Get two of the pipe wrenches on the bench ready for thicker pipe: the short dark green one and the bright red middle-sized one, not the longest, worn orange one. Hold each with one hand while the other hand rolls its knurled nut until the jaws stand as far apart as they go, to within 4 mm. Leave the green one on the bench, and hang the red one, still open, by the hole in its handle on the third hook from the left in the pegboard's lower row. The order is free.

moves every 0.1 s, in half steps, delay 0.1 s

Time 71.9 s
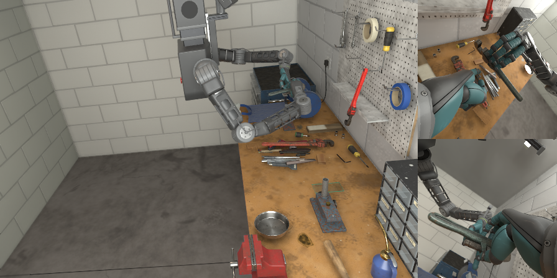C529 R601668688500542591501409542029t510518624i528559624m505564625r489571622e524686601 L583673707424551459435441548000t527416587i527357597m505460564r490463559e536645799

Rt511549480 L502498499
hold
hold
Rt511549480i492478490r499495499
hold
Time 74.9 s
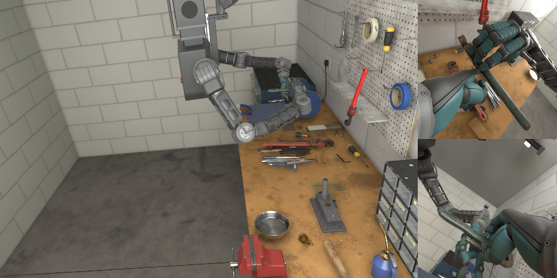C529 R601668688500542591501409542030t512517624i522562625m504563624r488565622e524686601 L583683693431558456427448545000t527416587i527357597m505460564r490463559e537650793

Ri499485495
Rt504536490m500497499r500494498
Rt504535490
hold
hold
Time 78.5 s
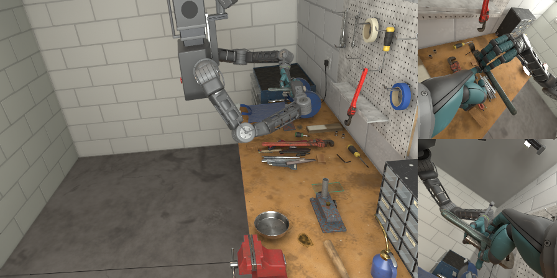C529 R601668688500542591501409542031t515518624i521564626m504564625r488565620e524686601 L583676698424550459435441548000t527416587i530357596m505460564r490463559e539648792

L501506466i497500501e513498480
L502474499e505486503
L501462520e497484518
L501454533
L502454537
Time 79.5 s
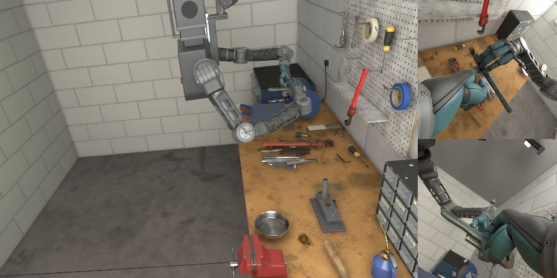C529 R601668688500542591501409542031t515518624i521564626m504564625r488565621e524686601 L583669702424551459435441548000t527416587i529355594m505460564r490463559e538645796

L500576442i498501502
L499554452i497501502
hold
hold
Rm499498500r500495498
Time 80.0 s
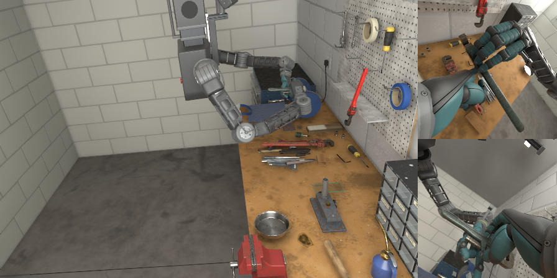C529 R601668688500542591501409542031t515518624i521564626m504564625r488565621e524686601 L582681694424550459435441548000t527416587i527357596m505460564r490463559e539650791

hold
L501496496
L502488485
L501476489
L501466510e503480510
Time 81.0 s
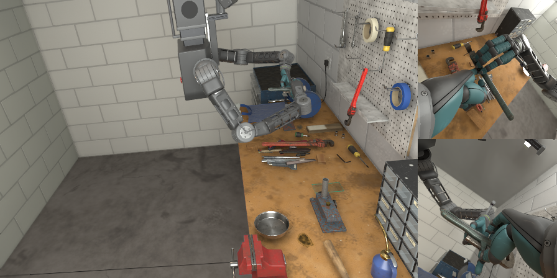C529 R601668688500542591501409542031t515518624i521564626m503565625r488565620e524686601 L583671698424550459435441547000t527416587i526359599m505460564r490463559e539645794

Li505499499
Li505496495
Li505495493
Li504495493
L501502498i503495493
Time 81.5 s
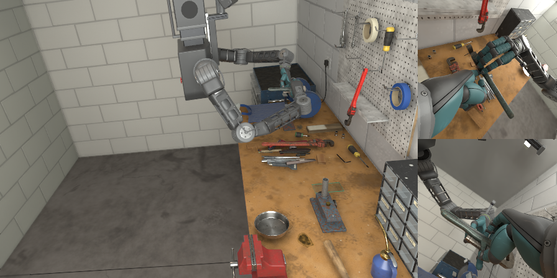C529 R601668688500542591501409542031t515518624i521564626m503565625r488565620e524686601 L583671699424550459435440547000t527416587i528356597m505460564r490463559e539645794

R501498502502500499500 L503518489i502495493
L503536481i502495493
L504550476i501495492
R500496500 L504548478i500496493
L504524476i498500499
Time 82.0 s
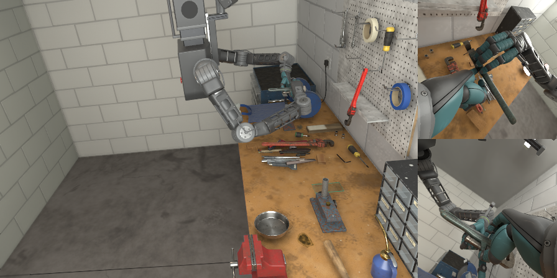C529 R601668688500542591500409542031t515518624i521564626m503565625r488565620e524686601 L583678695424550459435441548000t527416587i529350589m505460564r490463559e540648791

L502494479i498503504
L501470498i499503505
L501462520
L501454535i503497496
L502454537i505496494e495476526
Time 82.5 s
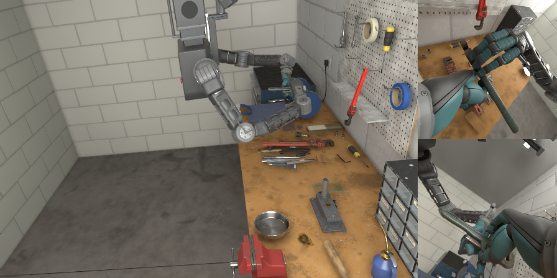C529 R601668688500542591500409542031t515519624i521564626m503565625r488565620e524686601 L583675695424550459435440547000t527416587i525354594m505460564r490463559e540647792

L502456537i507496493e493476527
L501464535i508496493e494480522
Rt505533491m501497499r499494498 L501496520i508497493
L502534499
L501566466i503499497
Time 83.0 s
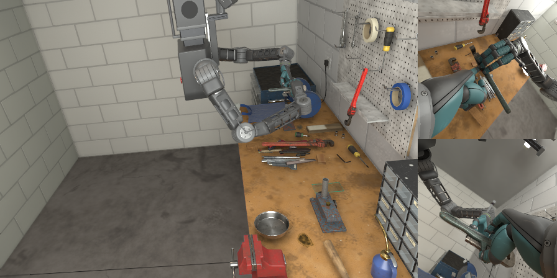C529 R601668688500542591500409542031t514518624i521564626m504565625r488566620e524686601 L583669702424550459435440547000t527416587i532350588m505460564r490463559e538644796

L501574444i497499499
L499544444i494502503
L501504465i495503505
L501472498i497506507
L501462520i498507509
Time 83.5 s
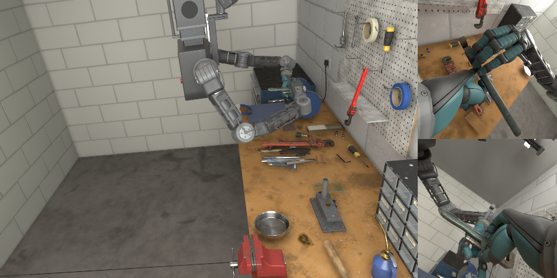C529 R601668688500542591500409542031t515519624i521564626m504564625r487565620e524686601 L583679692424550459435440548000t526416587i527353592m505460564r490463559e541648789

L501454533t500501500i500508508
L502454537i502507507
L502456537i504504503
L501464535i505498498
L501496520i506493493e494492514
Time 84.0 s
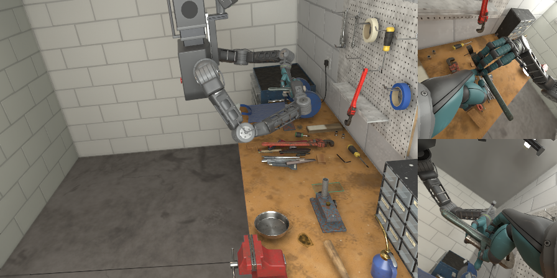C529 R601668688500542591500409542031t515519625i521564626m504565625r487565620e524686601 L583668700424550459435440547000t526417587i525363603m505460564r490463559e539644795

L500536500i506492491e496508501
L499568467i504492489e505522480
L499576444t500499500i498498498
L500554454i496502502
L501522481i496504505
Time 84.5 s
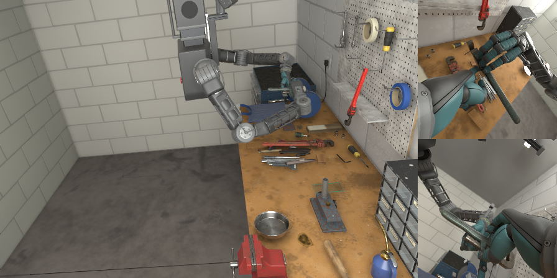C529 R601668688500542591500409542031t515519625i521564626m504564625r487565620e524686601 L583679695424550459435441548000t526416587i530353592m505460564r490463559e540649791

Li498503503
hold
hold
L500492492
Rt502533490i499483494m500497499r501495498 L500484484i500500501
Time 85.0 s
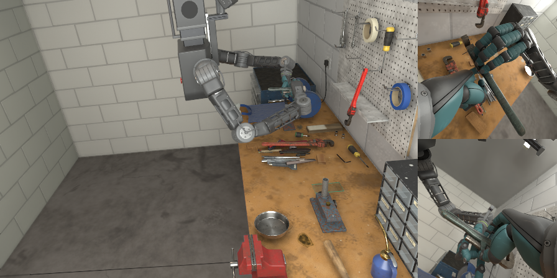C529 R601668688500542591500409542031t515519625i521564626m504564625r487565620e524686601 L583681694424550459435441548000t526416587i527357596m505460564r490463559e540649790

L499480482
L499482490
L498478501t500501499
L499472511t502504500i502501501
L501468518t501507502i504501501
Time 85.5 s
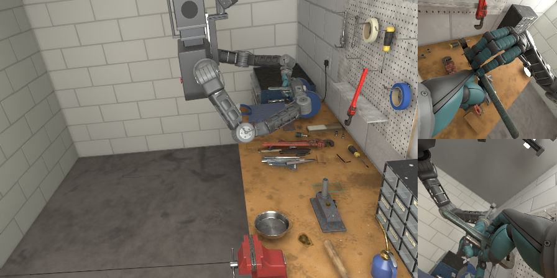C529 R601667688500542591500409542030t516519624i520565626m504565625r488565620e524686601 L583676693424550459435440547000t527417586i525356597m505460564r490463559e541647790

Rt500532491r500496499 L501470520t501507503i506502501
L502474514t500505501i507501500
Lt501501496i507500498
L501494498t500495496i506498498
L501496498t499493497i506497497
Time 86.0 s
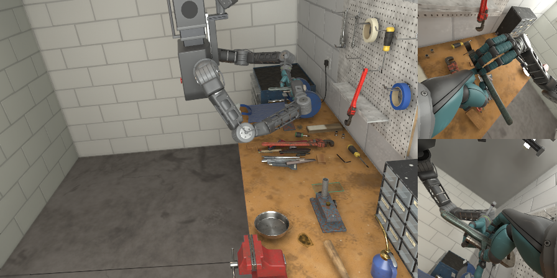C529 R601667688500542591500409542031t514520624i520565626m504565625r488567620e524686601 L583673696423549459436439547000t528422586i527357596m505460564r490463559e540646792

Lt498493499i505500501
L500490500t498496501i504501501
L497482505t498499502i503503504
L495476512i502504504
L498472515
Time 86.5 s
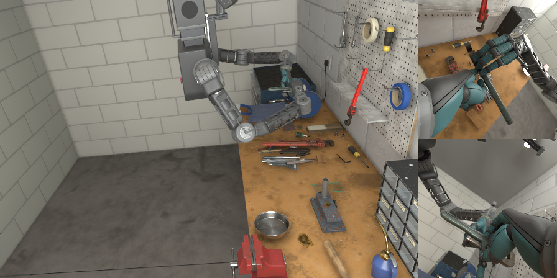C529 R601668688500542591500409542030t515520624i520565626m504565625r488567620e524686601 L583671697424549459436439547000t525416586i527355595m505460564r490463559e540645793

L499476513i504501501
L500484506i505502501
Li507501500
Li509501499
Li511500499
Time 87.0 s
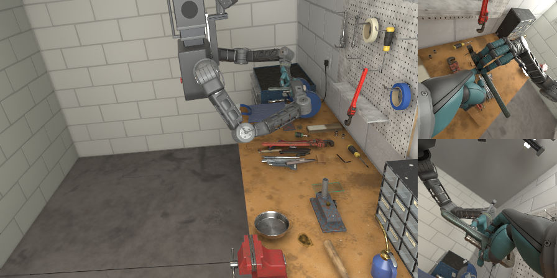C529 R601668688500542591500409542030t514520624i520565626m504566625r488567620e524686601 L582668699423550459436439547000t525416587i525357597m505460564r490463559e540644794

Rt502531491i500481493m500495498r500494498 L502496501i512500500
L502502508i513502502
R500502500 L500508516i512503503
R501510489498500501500 L500518529i508504504
R502520470 L500524537i502504504
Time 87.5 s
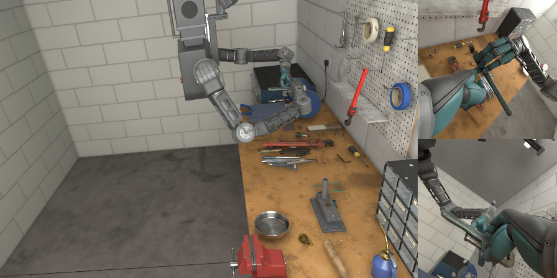C529 R601669688500542591500409542031t514519624i520565626m504565625r487566620e523686601 L582670702424550459436440547000t525416587i535357597m505460564r490463559e538645796

R503534445492500500500 L501528535i494501502
R504548426484500500500t503533490i500484494 L501522527i491498498
R509564412471500500500 L502514514
R510572408465500499500 L500504506i497497497
R512576408461498500500e502462441 Li499495494
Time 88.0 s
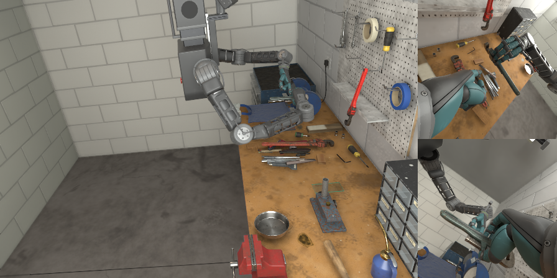C529 R602681672500555584501416555031t514519625i521564626m504565625r487566620e521683591 L583674708424550459435441548000t525416587i527359600m505460564r490463559e535646799

R512576408459500501500
R512576408458500499500 Li500498497
R510578408458500499500
R510578408459500501500 Li500502502
R512578409459500501500 L502500499
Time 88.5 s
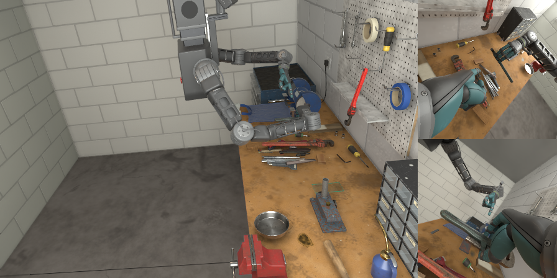C529 R605703649500580560501440580031t515519625i521564626m504565625r487566620e522675581 L582674708424550459435441548000t525416587i527355595m505460564r490463559e535646799

R510576410459500501500
R510578410459500501500
R510578410458500499500
R511578412458500499500
R511578414458500499500e517482495
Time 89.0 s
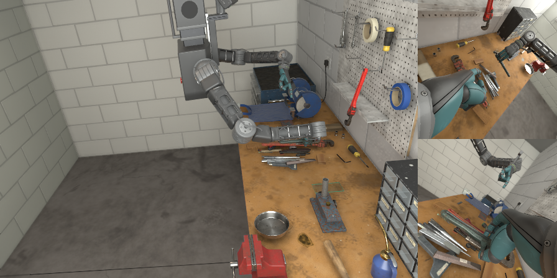C529 R607724625500596528501472596031t515519625i521565626m504565625r487566620e524670578 L583674708424550459435441548000t525416587i527356597m505460564r490463559e535646799

R510578416461500500500e521486500
R508578431469500500500e520496511
R505576451477498500500e520506519
R504572476487498499500e520510528
R503564489494500500500
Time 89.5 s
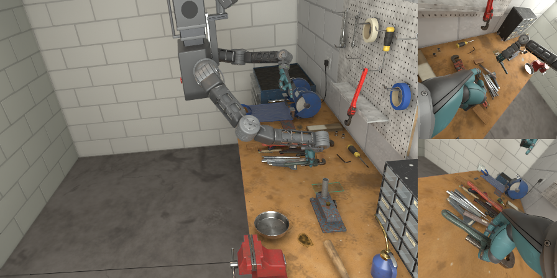C529 R609745608499600502500498600031t515519625i521565626m504565625r487566620e529670581 L583674708424550459435441548000t525416587i527356597m505460564r490463559e535646799

R501546498
R500530500
R502510499
hold
hold
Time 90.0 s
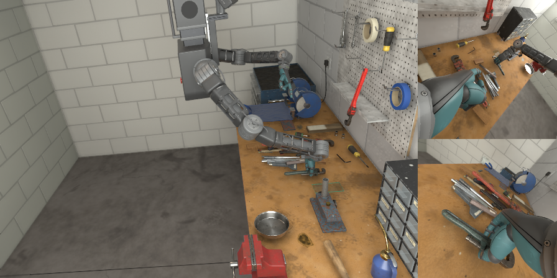C529 R609755607499600501501499600031t515520625i521565626m504565625r487566620e532671586 L583674708424550459435441548000t525416587i527356597m505460564r490463559e535646799

hold
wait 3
R503496497
hold
R501494498
hold
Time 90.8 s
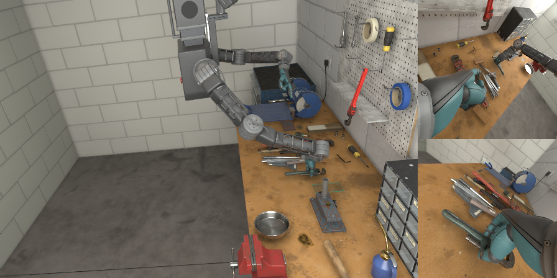C529 R609755607500600501501499600031t515520625i521565626m504565625r487566620e532671586 L583674708424550459435441548000t525416587i527356597m505460564r490463559e535646799

hold
Rt501532490i499482494
R502498499
R502502499
R502506499
R502506499
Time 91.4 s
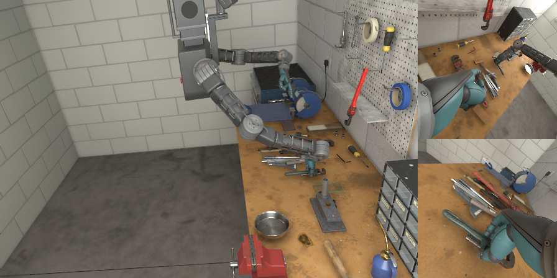C529 R609755607499600501501499600030t515520624i520565626m504565625r487566620e532671586 L583674708424550459435441548000t525416587i527356597m505460564r490463559e535646799

R502506499
R502506499
R502508499
R500508500
R500496500t501532490i500479494m501492498
